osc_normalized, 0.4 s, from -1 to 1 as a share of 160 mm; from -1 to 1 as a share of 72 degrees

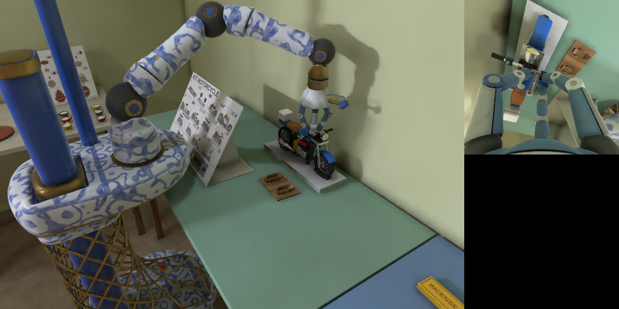R 582 -196 187, 4 5 -100, -99 16 -3, 15, tips 0 -28 146, 9 4 145, -6 5 146. Base. Camera -71 -856 674, 40 74 -54, 87 -49 -3

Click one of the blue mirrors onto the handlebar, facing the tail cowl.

[-0.001, -0.001, 0.032, 0.000, 0.000, 0.000, 1.00, 0.000, 0.000, 0.000, 0.000, 0.000, 0.000, 0.000, 0.000, 0.000, 0.000, 0.000, 0.000]
